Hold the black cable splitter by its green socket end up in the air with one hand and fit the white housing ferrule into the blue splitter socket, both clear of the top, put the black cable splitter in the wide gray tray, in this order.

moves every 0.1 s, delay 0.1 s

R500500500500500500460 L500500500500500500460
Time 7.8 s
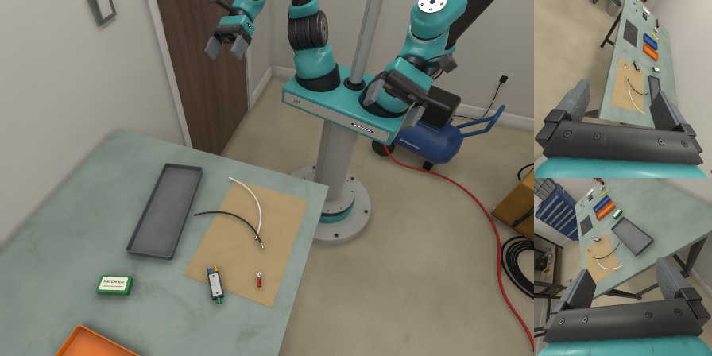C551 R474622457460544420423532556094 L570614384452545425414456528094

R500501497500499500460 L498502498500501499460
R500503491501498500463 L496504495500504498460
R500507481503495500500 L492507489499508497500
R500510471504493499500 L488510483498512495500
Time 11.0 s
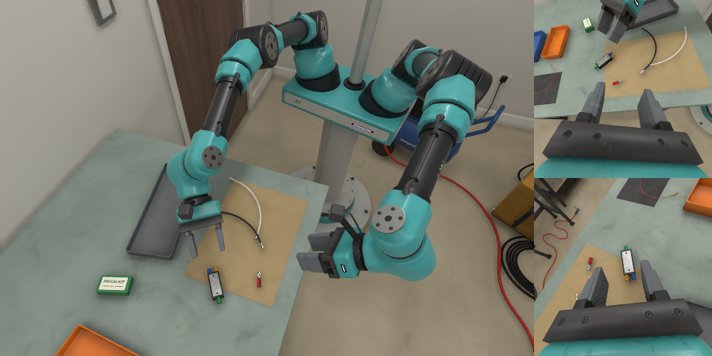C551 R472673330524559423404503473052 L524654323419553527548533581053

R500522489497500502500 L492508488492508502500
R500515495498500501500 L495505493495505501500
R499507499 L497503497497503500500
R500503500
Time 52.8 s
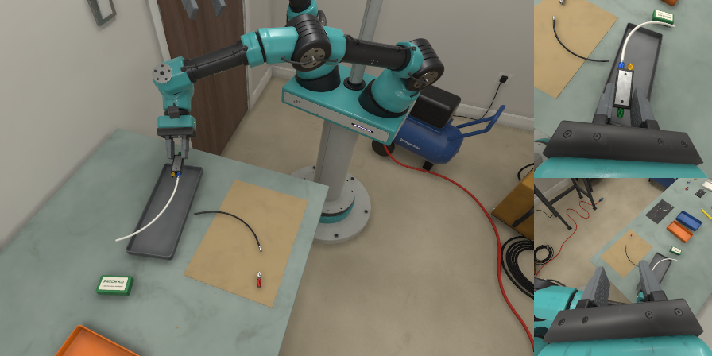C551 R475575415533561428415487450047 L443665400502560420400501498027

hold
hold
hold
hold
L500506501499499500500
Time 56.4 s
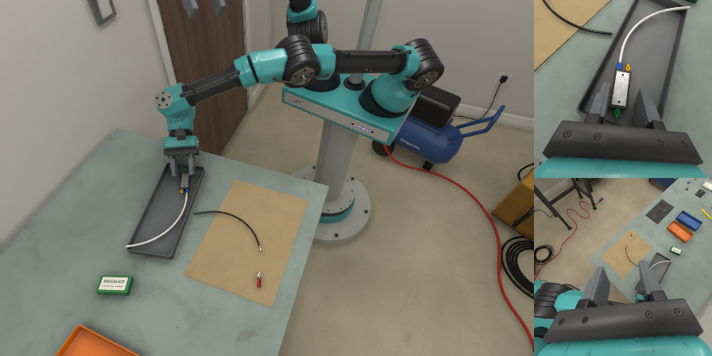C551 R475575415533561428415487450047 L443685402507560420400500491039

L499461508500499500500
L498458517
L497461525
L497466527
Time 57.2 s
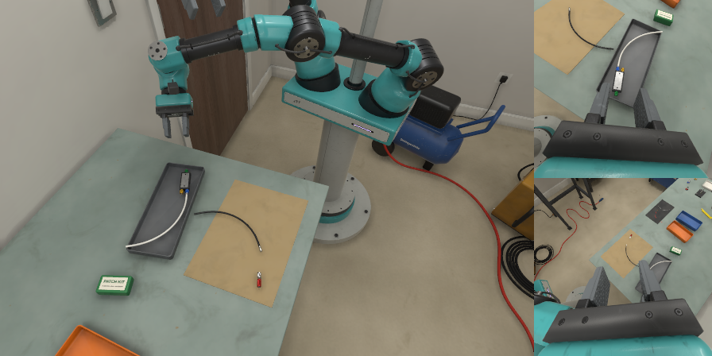C551 R475575415533561428415487450047 L442657416507560420400500490039

hold
hold
L500500500
hold
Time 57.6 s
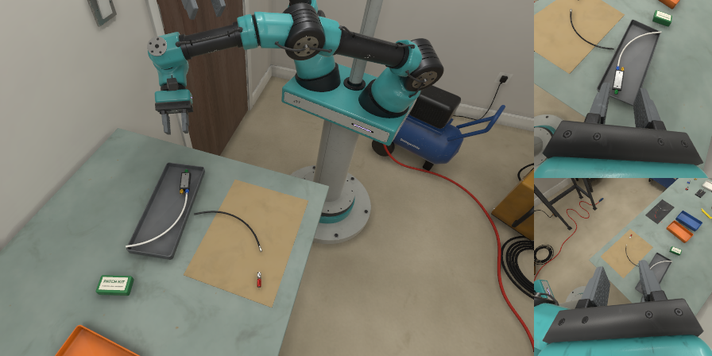C551 R475575415533561428415487450047 L441656417508560420400500490039

hold
hold
hold
hold
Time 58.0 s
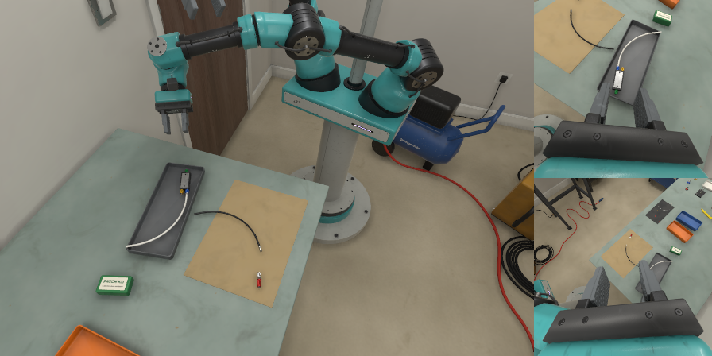C551 R475575415533561428415487450047 L441656417508560420400500490039

hold
hold
hold
hold
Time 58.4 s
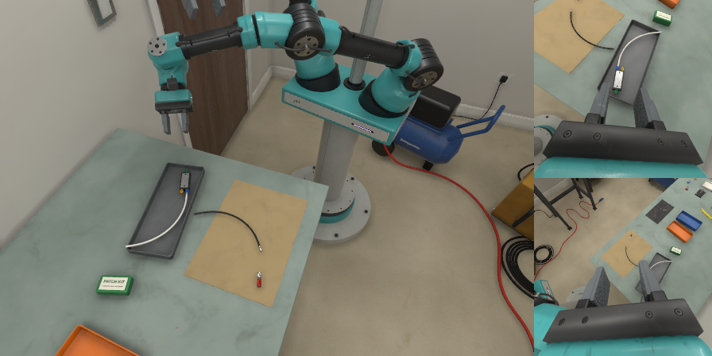C551 R475575415533561428415487450047 L441656417508560420400500490039

done
